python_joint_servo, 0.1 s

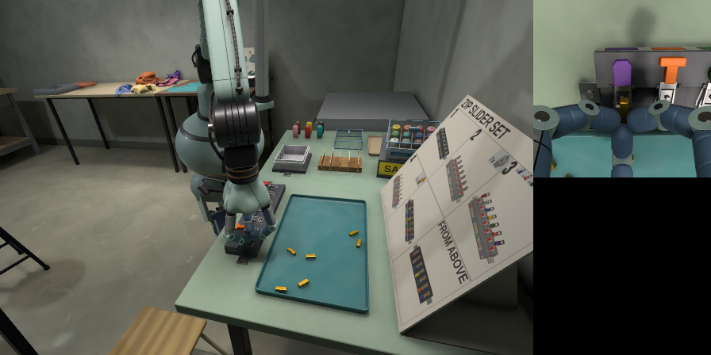R joints 22 41 100 4 33 -125, 459 -196 37, -1 0 -100, -16 99 0, 4, tips 0 -10 133, 10 8 133, -6 3 131. Torso joints 288. Base. Camera 878 -403 433, -75 46 -48, 56 82 -8
arm.servo_j([0.383, 0.719, 1.740, 0.078, 0.576, -2.176])
arm.gripper.move(0.004)
arm.move_thumb(0.000, -0.010, 0.133)
arm.move_index(0.010, 0.008, 0.133)
arm.move_middle(-0.006, 0.003, 0.131)
torso.move(0.288)
base.move(0.000, 0.000, 0.000)

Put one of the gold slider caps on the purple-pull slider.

arm.servo_j([0.379, 0.725, 1.737, 0.068, 0.571, -2.196])
arm.gripper.move(0.000)
arm.move_thumb(0.000, -0.008, 0.132)
arm.move_index(0.008, 0.005, 0.131)
arm.move_middle(-0.006, 0.003, 0.130)
